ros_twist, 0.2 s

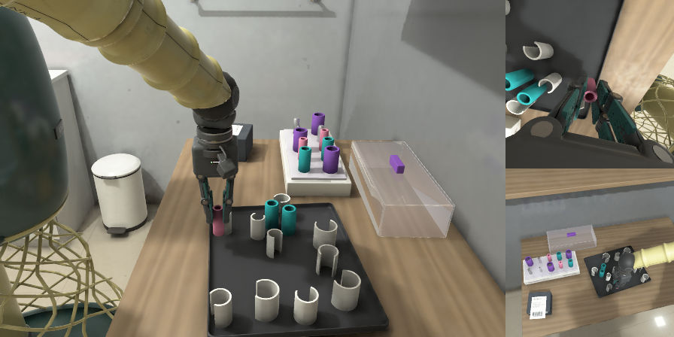R 532 -239 92, 0 1 -100, -99 12 0, 19. Base. Camera 488 -894 526, 15 87 -47, 99 -17 0

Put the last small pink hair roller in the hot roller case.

twist: {linear: {x: 0.016, y: 0.028, z: 0.216}, angular: {x: -0.03, y: -0.01, z: 0.32}}
gripper: {position: 0.010}
cmd_vel: {linear: {x: 0.000, y: 0.000}, angular: {z: 0.00}}
